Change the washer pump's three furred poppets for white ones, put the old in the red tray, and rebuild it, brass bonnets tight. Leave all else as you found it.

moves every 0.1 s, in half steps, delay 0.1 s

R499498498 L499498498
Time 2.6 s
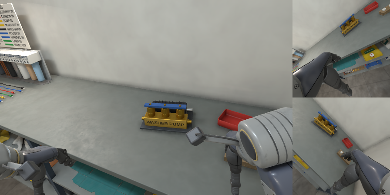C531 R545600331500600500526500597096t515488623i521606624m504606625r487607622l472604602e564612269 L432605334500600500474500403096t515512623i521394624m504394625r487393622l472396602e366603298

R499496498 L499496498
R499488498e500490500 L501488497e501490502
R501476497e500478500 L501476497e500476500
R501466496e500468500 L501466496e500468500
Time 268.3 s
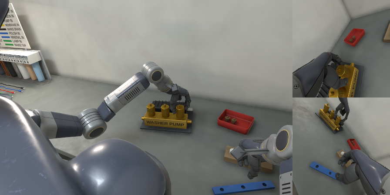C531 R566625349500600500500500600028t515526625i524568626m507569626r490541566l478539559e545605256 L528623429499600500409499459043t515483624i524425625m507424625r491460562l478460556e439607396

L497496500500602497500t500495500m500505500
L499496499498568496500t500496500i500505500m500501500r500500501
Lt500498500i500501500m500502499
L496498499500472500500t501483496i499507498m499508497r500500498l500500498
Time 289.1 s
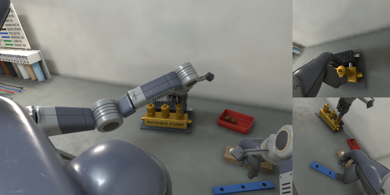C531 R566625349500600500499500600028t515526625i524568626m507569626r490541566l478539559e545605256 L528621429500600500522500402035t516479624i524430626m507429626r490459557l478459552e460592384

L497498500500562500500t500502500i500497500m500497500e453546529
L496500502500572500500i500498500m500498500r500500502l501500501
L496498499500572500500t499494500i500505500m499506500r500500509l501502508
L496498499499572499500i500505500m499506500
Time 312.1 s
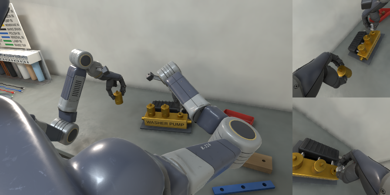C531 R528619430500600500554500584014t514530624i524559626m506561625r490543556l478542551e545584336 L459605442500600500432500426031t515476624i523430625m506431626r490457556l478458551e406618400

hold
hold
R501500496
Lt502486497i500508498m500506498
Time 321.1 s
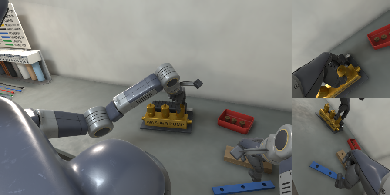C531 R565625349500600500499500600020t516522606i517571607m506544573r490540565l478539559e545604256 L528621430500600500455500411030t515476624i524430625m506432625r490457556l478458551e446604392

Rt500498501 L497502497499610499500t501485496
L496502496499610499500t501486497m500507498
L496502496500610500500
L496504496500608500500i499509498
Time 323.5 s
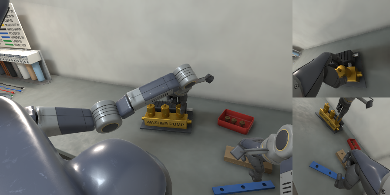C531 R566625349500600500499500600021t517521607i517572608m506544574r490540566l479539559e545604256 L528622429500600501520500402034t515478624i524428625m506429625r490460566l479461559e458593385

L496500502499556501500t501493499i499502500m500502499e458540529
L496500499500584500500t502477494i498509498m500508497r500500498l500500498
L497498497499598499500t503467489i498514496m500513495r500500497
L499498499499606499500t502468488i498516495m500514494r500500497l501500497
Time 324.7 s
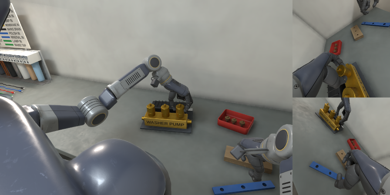C531 R566625349500600500499500600021t517521607i517572608m506544574r490540566l479539559e546604256 L528622430500600500403500525031t515476624i524430625m506430625r491460558l479460553e441597401

L496498496501468501500t500501500i500498500m500498500
L496498499500428500500t500502500i500497500m500497500
L496498499500406500500t500503500i500496500m500496500
L497498497500400500500t501505500i500496500m500495500r500500502l500500502e488534483
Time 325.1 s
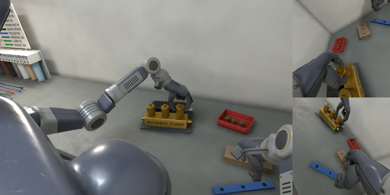C531 R566625349500600500499500600021t517521607i517572608m506544574r490540566l479539559e546604256 L528622430500600500400499493036t515478624i524427625m506427625r491460560l479460554e439601400

L499500499500396500500i500498500l500501504
L500500500500394500500t500502500m500499500r500500502
L499498499500392500500m500501500r500500502
L499498499500390500500r500500502l500500502
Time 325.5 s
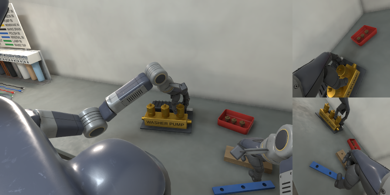C531 R566625349500600500499500600021t517521607i517572608m506544574r490540566l479539559e545604256 L528622429500600499435499424044t515482624i524424625m506423625r491461562l478461558e440606395

L497498500500392500500t500495500i500505500m500504500r499499503
L497498500501398501500m500504500
L497498497501416501500t500495500i500504500m500504500
L496498496501454501500t500501500i500504500m500504500
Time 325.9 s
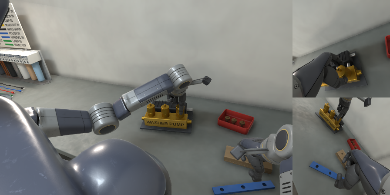C531 R566625349500600500499500600021t517521607i517572608m506544574r490540566l479539559e546604256 L528622430500600500509500400036t515479624i524429625m506428625r490460565l478461560e455597387

L496498499500502500500t500497500i500501500m500501500
L494500500500548500500t501481495i499509498m500508497r500500498l501499498e462536528
L494500500500580500500t503467489i498515496m500515495r500500497
L494500500500596500500t503467487i498516495m499515494r500500497l501499497
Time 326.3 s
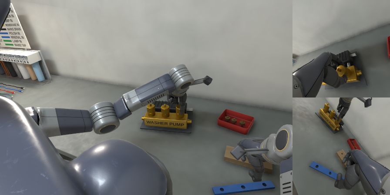C531 R566625349500600500499500600021t517521607i517572608m506544574r490540566l479539559e546604256 L528622429500600500496500400031t516476624i524430625m506430625r490460564l479461559e455596387

L494498500500606500500t502469489i498517495m499515495r500500497
L496498502500610500500t501473491i498516496m500514495r500500497l501500498
L497498500500608500500t500476492i498514496m500513496r500500497l500500498
L496498499499606499500t499479493i498511497m500510497l500500498
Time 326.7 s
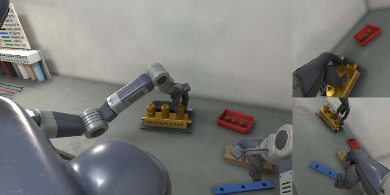C531 R566625349500600500499500600021t517521607i517572608m506544574r490540566l479539559e546604256 L528622429499600500426500433030t516475624i524431625m506430625r490460561l479460556e441606394

L496500499499606499500t499483496i499509498m500508498r500499497l500500498
L497500500499606499500t499486496i499508498m500507498l500499498
L497498500499604499500t500488497i499507498l500500498
L497498500500574497500t500494499i499503499m500503499l501500500
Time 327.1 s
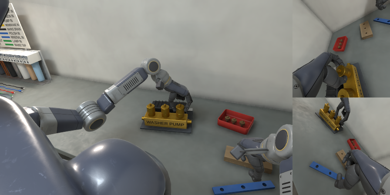C531 R566625349500600500499500600021t517521607i517572608m506544574r490540566l479539559e545604256 L528622429499600500400499507031t515475624i524431625m506430625r490459558l478459553e439601400

Lt500499500i500499500m500499500r500501501l500500501
L496498499500478500500t500501500i500498500m500498500
L496498499499434501500t499502499i500497500m500497500l500500501
L496498499500410500500t500503500i500496500m500496500
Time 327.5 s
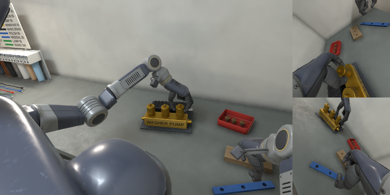C531 R566625349500600500499500600021t517521607i517572608m506544574r490540566l479539559e545604256 L528622430499600500401499514035t515477624i524429625m506428625r490460559l478460554e441597401

L497498497500400500500t500505500i500495500m500496500r500500502l501501502
L499498499499396499500i500497500m500498500r500500504l501502503e502522483
L499500499500394500500i500499500r500501503
L499500499500392500500r500500502l500500502
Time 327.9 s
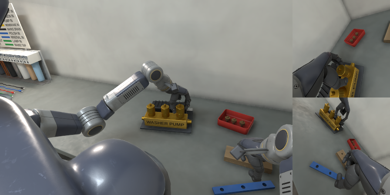C531 R566625349500600500499500600021t517521607i517572608m506544574r490540566l479539559e545604256 L528622429500600500419500442043t515482624i524424625m506424625r490460562l479461556e438606397

L499498499500392500500r500500502l500500502
L499498499500394500500t500495500i500504500m500504500r500499504l500499503
L499498499501396501500
L497498497500408503500i500504500m500504500
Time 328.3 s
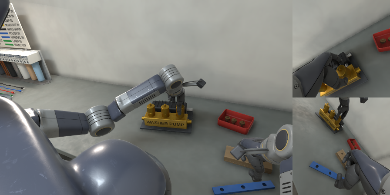C531 R566625349500600500499500600021t517521607i517572608m506544574r490540566l479539559e546604256 L528622430501600500487500401039t515480624i524426625m506426625r490460565l478461559e449602391

L497498497500446500500t500497500i500504500m500504500
L496498499500492500500t500502500i500504500m500504500
L494500500500540500500t500492499i499503500m500504499r500500499l501500499e469528523
L496500499500574500500t502475493i498510497m500510496r500500497l501500498
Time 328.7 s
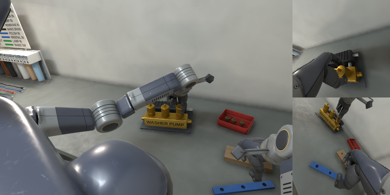C531 R566625349500600500499500600021t517521607i517572608m506544574r490540566l479539559e546604256 L528622430500600500507500400033t515478624i524430625m506430625r490459566l479461560e456595387

L496500499500594500500t504463486i498517495m500516493l501500497
L496500499500604500500t503467488m500514494r500500497
L499498499500608500500t502469489m499515495r500500497l500500497
L499498499500608500500t501473491i498516496m499514496r500500497
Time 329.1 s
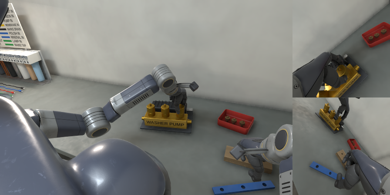C531 R566625349500600500499500600021t517521607i517572608m506544574r490540566l479539559e545604256 L528622430500600500444500417029t516475624i524430625m506431624r490460563l479460557e444604393

L497498497499606499500t501476493i498513497m500511497r500500497l500500498
L497500497500604500500t500480494i499511497m501509497r500500497l500499498
L497500497500604500500t500485496i499509498m501507497l500499498
L497500497500604500500t500487497i499507499m500506498r500499497l500499498
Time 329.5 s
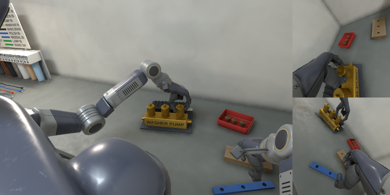C531 R566625349500600500499500600021t517521607i517572608m506544574r490540566l479539559e545604256 L528622430499600501401499483030t515475624i524430625m506431625r490460559l479460554e438605398

L497498497499580499500t501489498l500499498
L496498496499538499500t501488497i499508498
L496498496i499507499m500505499r499499499l500499499
L496498496500502500500t501486497m500506499
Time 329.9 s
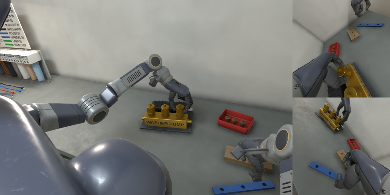C531 R566625349500600500499500600021t517521607i517572608m506544574r490540566l479539559e545604256 L528622430500600500404500529031t515477624i524430625m506431625r491459557l478459551e442595401

Lt502483496i499509498m500507498r499498499
hold
Lt501491499i500504499m500504499r500499500
L496498499t500501500i500499500m500499500r500501500
L496498499500478500500t500501500i500498500m500498500
L496500499501440501500t500503500i500497500m500497500r500501500
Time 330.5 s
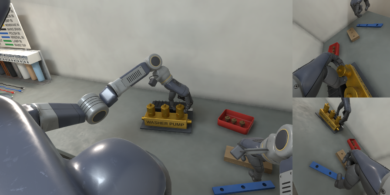C531 R566625349500600500499500600021t517521607i517572608m506544574r490540566l479539559e545604256 L528622430500600500405500530032t514477624i524430626m506431625r490457556l478458551e442594401

L496500499501414501500t501503500i500496500m500496500e470552491
L496498499500402500500t501504500i500496500m500496500r500501502l500501501
L497498500499398499500r500501504l501502505
L500498497500394500500t500501500l500501503
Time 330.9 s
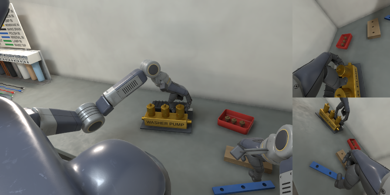C531 R566625349500600500499500600021t517521607i517572608m506544574r490540566l479539559e546604256 L527622430499600500404499472041t515481624i524425626m506426625r490459556l478458551e437604399

L500498497500392500500r500501506l501502503
L499498499500392500500m501500500l501502503
L497498500501392501500t500495500i500505500m501505500r500500505l501501505
L497498500501396501500
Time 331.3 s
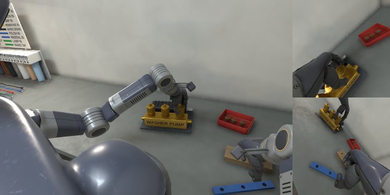C531 R566625349500600500499500600021t517521607i517572608m506544574r490540566l479539559e546604256 L528622429500600499454499411043t515482624i524424626m506424625r490460563l479461556e445604393

L497498497501404501500t500495500i500506500m500505500
L497498497501438501500t501500500i500501500m500501500
L496498499500480500500t501489498i499506499m499505498r500500499l500500499
L494498500500530500500t502476493i498512497m499512496r500500497l500500497e476520519
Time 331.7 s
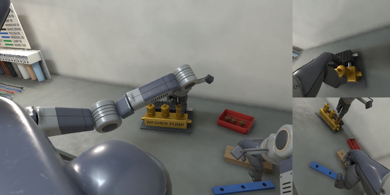C531 R566625349500600500499500600021t517521607i517572608m506544574r490540566l479539559e546604256 L528622429500600501519501402034t515478624i524429626m507429626r490460566l479461560e458593385

L494498500500570500500t503470490i498515496m499514495l501500497
L494498500500592500500t502474491i498513496m500512495r500500497l501499497
L496498499500604500500t501475492i498514496m500512496r500500497l501499497
L496498499500608500500t499478494i499513497m500511497
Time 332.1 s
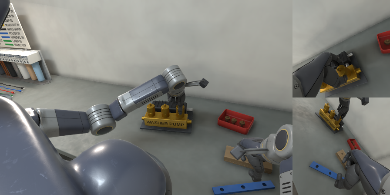C531 R566625349500600500499500600021t517521607i517572608m506544574r490540566l479539559e546604256 L528622429500600500476500403030t517475624i524430625m505431625r490460563l479461556e449601391

L496498499500610500500t499480494i499512497m500510497r500500497l500500498e447514532
L496498499500608500500t498483496i499510498m501509498l500500498
L496498499499606499500t498486497i499509498m501508498r500499497l500500498
L496498499499606499500t498489497i499507498m501506498l500499498
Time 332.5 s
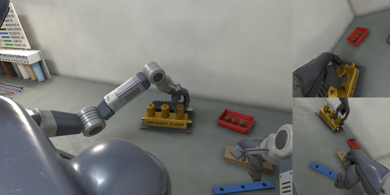C531 R566625349500600500499500600021t517521607i517572608m506544574r490540566l479539559e545604256 L528623429499600500413499451030t516475624i524430625m506431625r490460559l479460553e438605398

L497500500499606499500t499491498i499506499m500506498r500499498
L496498499499588499500t500494499i499504499m500504499r500500499
L496498499500548497500t500498500i500501500m500501500r500500501l500501501
L497498497500500497500t500501500i500499500m500499500
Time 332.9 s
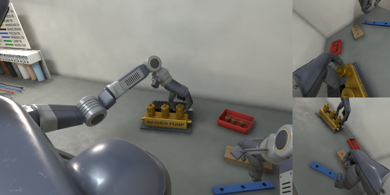C531 R566625349500600500499500600021t517521607i517572608m506544574r490540566l479539559e545604256 L528623430499600500403499524031t515476624i524430625m506430625r490459557l479459552e441595402

L497498497500450500500t500502500i500497500m500497500r500500501e488544486
L496498499500418500500t500502500i500496500m500496500
L496498499500402500500t501505500i500495500m500495500r500501501l501500501
L497498500500394500500i500497500r500500503l501501502
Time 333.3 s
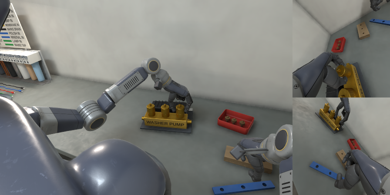C531 R566625349500600500499500600021t517521607i517572608m506544574r490540566l479539559e546604256 L528623429500600500400500495037t514479624i524427625m506427626r490459558l478460553e439603399

L500498497499392499500t500502500i499499500r500500504l500501505
L500498497500392500500m500500499r500500503
L499500499500392500500m500501500r500500502
L497500500500392500500t500495500i500505500m500505500r500500504l501500503
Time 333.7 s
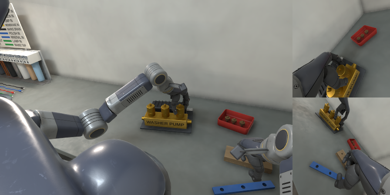C531 R566625349500600500499500600021t517521607i517572608m506544574r490540566l479539559e546604256 L528623429500600500435500424044t515482624i524424625m506424625r490460562l478461557e442607394

L497498500501394501500
L499498499500402503500t500495500i500505500m500505500
L497498497499434501500t500499500i500501500m500501500
L497498497500476500500t501488497i499505498m500505498r500500499l500499498
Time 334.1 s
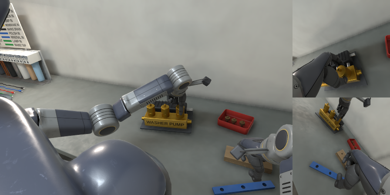C531 R566625349500600500499500600021t517521607i517572608m506544574r490540566l479539559e546604256 L528623430500600500509500400035t515478625i524429626m506429625r490460566l479461560e457596386

L496498499500526500500t502477493i499511497m500510496r500500497l500500497
L494498500500568500500t503473491i498514496m499513495l501500497
L494498500500590500500t502477493i499512497m500511496r500500497l501500497
L494498500500600500500t502475492i498513497m500512496r499500497e433546535
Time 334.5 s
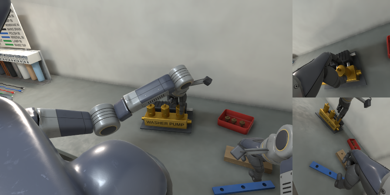C531 R566625349500600500499500600021t517521607i517572608m506544574r490540566l479539559e546604256 L528623429500600500496500400030t516475624i524430625m506430625r491460563l479461557e454599387

L497498500500608500500t501476493m500511497l500500498
L497498500501610499500t500478493i498512497m500510496r500500497l500500498
L496498499500610497500t500480494i499511497m500509497l500500498
L496498499499610499500t499482495i499510498m500508497r500499497l500499498
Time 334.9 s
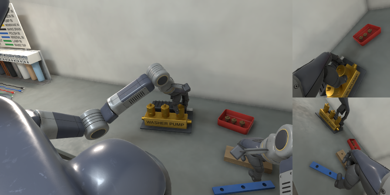C531 R566625349500600500499500600021t517521607i517572608m506544574r490540566l479539559e546604256 L528623429499600500426500433030t516475624i524430625m506430625r490460560l479461554e441607394

L497498500500608500500t499484496i499510498l500499498
L497498500500606500500t500485496i499509498m500508498
L497498497499588499500t500491498i499505499m500505499
L497496497498548496500t500498500i500501500m500501500r500500501l500500501
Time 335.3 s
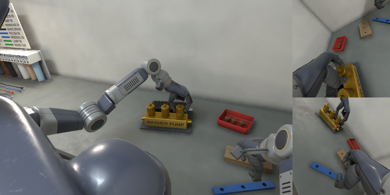C531 R566625349500600500499500600021t517521607i517572608m506544574r490540566l479539559e545604256 L528623430499600501400499509030t515475624i524430625m506430625r490459557l479460552e440600400

L497496497499500499500t500501500i500499500m500499500
L496498499500450500500t500501500i500497500m500497500
L496498499500418500500t500502500i500496500m500496500
L496498499500404500500t501503500i500496500m500496500
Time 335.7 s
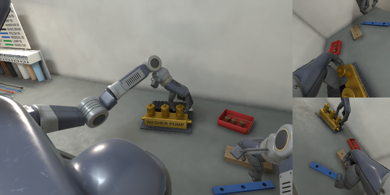C531 R566625349500600500499500600021t517521607i517572608m506544574r490540566l479539559e545604256 L528623430499600500401499512035t515477624i524428625m506428625r490459558l478460553e440600400

L499498499500398500500i500498500
L500500497499396499500t500503500m500499500r500500502l501501502
L499500499500394500500r500500504l501501504
L499498499500392500500r500500504
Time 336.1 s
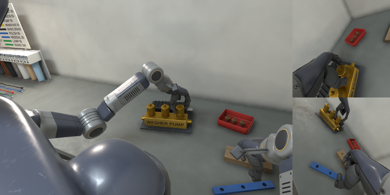C531 R566625349500600500499500600021t517521607i517572608m506544574r490540566l479539559e545604256 L528623429500600499420500440041t515480624i524425625m506424625r490459559l478460553e440607395

L499498499500390500500t500496500i499503500m500503500r500501505l500500505e563458475
L499500499501394501500t500495500i499505500m500505500
L497498500501400501500i500505500m500505500l500500502
L496498499500430500500t500499500i500505500m500505500
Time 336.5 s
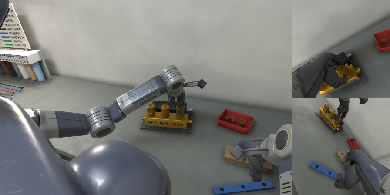C531 R566625349500600500499500600021t517521607i517572608m506544574r490540566l479539559e546604256 L528623430501600500489500401036t515478624i523427625m506427625r490460565l479461559e452600388

Lt501490498i500504499m500503499l500500499
L496498499499522501500t502476493i499510497m500510496r500499498l500500497
L496498499499564501500t503467488i498515495m500514494r500500497l501500497
L494498500500588500500t502472490i498514496m500513495r500500497
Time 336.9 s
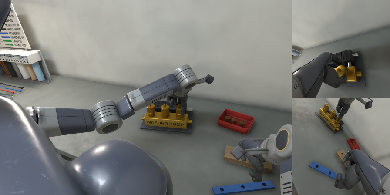C531 R566625349500600500499500600021t517521607i517572608m506544574r490540566l479539559e546604256 L528623429500600500512500401031t515476624i524430625m506430625r490460565l478461558e457595386

L494498500501600499500t502472491i498514496m500514495r500500497l501499498e433550535
L497498500500606500500t502475492m500513496r500500497l501499498
L497498500500608500500t501477493i498512497m500511496r500500497l500500498
L496498499499610499500t501480495i498510498m500510497r500500497l500500498
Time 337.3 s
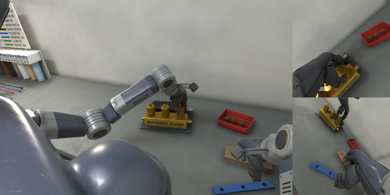C531 R566625349500600500499500600021t517521607i517572608m506544574r490540566l479539559e546604256 L528623429499600500443499418030t516475624i524431625m506430625r490460561l479460555e443606393

L496498499499610499500t500483495i498509498m500509497l500500498
L497498500500608497500t500485496m500508498r499499498l500499498
L499498499500606497500t500486497i499509498
L497498497499592499500r500499499l500499499
